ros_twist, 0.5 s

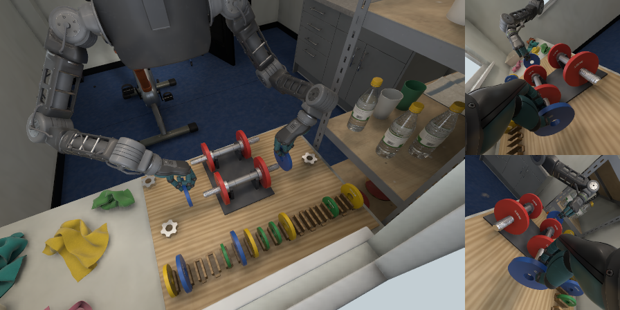R 448 -77 152, 23 2 -97, -8 100 0, 7, tips 15 35 124, 24 56 126, 6 56 125, -10 42 56. L 431 302 152, 7 0 -100, -8 100 -1, 7, tips 16 -37 124, 23 -59 125, 7 -59 125, -10 -42 56. Base. Camera 888 -11 788, -62 16 -77, 32 94 -7

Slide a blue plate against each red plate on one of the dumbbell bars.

right_twist: {linear: {x: -0.214, y: 0.029, z: -0.043}, angular: {x: -0.01, y: 0.11, z: -0.01}}
right_gripper: {position: 0.000}
right_thumb: {thumb_x: 0.000, thumb_y: 0.000, thumb_z: 0.000}
right_index: {index_x: 0.000, index_y: 0.000, index_z: 0.000}
right_middle: {middle_x: 0.000, middle_y: 0.000, middle_z: 0.000}
right_ring: {ring_x: 0.000, ring_y: 0.000, ring_z: 0.000}
left_twist: {linear: {x: -0.222, y: -0.025, z: -0.038}, angular: {x: -0.01, y: 0.10, z: 0.00}}
left_gripper: {position: 0.000}
left_thumb: {thumb_x: -0.004, thumb_y: 0.000, thumb_z: 0.001}
left_index: {index_x: 0.000, index_y: 0.000, index_z: 0.000}
left_middle: {middle_x: 0.000, middle_y: 0.000, middle_z: 0.000}
left_ring: {ring_x: 0.000, ring_y: -0.002, ring_z: 0.000}
cmd_vel: {linear: {x: 0.000, y: 0.000}, angular: {z: 0.000}}
